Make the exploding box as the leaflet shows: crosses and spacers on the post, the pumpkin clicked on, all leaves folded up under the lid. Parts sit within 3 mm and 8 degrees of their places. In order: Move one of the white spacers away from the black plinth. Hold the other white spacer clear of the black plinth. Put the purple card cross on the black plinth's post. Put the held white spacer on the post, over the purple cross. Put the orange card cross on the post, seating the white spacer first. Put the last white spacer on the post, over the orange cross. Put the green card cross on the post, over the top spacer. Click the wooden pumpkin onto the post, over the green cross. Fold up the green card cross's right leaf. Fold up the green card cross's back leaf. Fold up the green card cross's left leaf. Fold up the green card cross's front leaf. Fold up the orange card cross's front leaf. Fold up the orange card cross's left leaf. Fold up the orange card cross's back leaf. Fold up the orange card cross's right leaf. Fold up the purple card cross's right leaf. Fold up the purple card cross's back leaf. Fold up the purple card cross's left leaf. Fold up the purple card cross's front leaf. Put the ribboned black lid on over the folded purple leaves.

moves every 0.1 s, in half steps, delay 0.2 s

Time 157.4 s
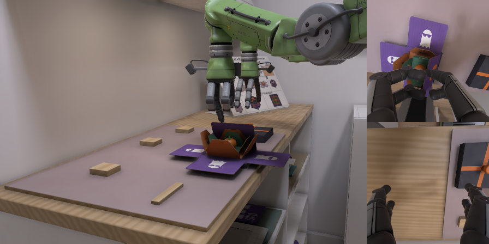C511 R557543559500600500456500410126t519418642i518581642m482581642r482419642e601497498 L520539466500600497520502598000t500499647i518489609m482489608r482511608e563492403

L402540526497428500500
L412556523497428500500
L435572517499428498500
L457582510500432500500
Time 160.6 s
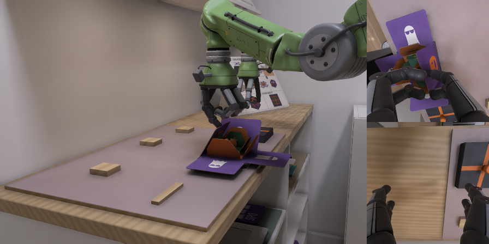C511 R557544559500600500456500410126t519418642i518581642m482581642r482419642e601497497 L519542458501600500423501563000t501499646i518489609m482489608r482511608e564501400

L473508405501422494500
L470522397499422496500t500501501
Re500502500 L471542399499422496500e530512467
L473558408502422496500
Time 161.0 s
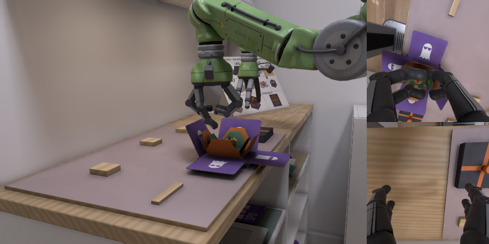C511 R557544559500600500456500410126t519418642i518581642m482581642r482419642e602497497 L514540441504600502401504511000t500498646i518489609m482489608r482511608e567500393

L481576429503422498500t500501500
L487584452502426499500
L495566476500454500500
L500540493500482500500
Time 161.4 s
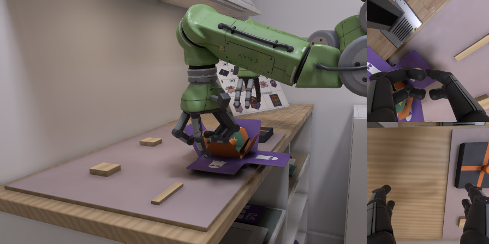C511 R557543559500600500456500410126t519418642i518581642m482581642r482419642e601497497 L509554424505600507411508455000t500500647i518489609m482489608r482511608e573506388

L504518502
L506506505
L506500508
L506498508
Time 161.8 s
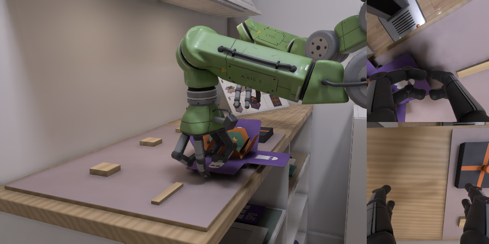C511 R557544559500600500456500410126t519418642i518581642m482581642r482419642e601497497 L509562423505600508418508443000t500500647i518489609m482489608r482511608e575511387

L504484505
L504466502
L506450508
L508440514t500499499
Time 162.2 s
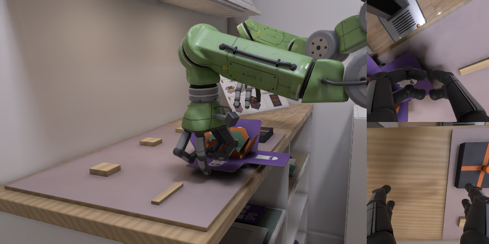C511 R557543559500600500456500410126t519418642i518581642m482581642r482419642e601497497 L510559425504600507418508443000t500501647i518489609m482489608r482511608e575511387

L514438525497500502500t499498499
L522442539492500503500
L531454557492500503500
L537468572494500502500
